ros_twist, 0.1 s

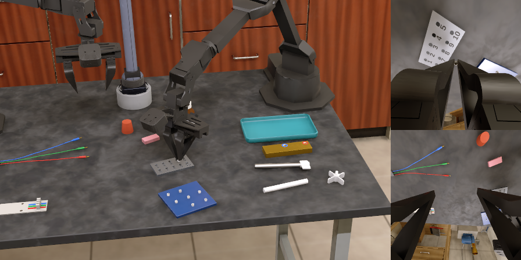R 268 -111 992, 0 -3 -100, -5 100 -3, 66. L 391 76 849, 9 -9 -99, 77 64 1, 5. Camera 1692 -71 1690, -85 12 -51, 16 99 -3

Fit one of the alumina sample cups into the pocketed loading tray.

right_twist: {linear: {x: 0.000, y: 0.000, z: 0.000}, angular: {x: 0.00, y: 0.00, z: 0.00}}
right_gripper: {position: 0.066}
left_twist: {linear: {x: -0.122, y: -0.049, z: -0.011}, angular: {x: 0.22, y: 0.17, z: -0.24}}
left_gripper: {position: 0.000}
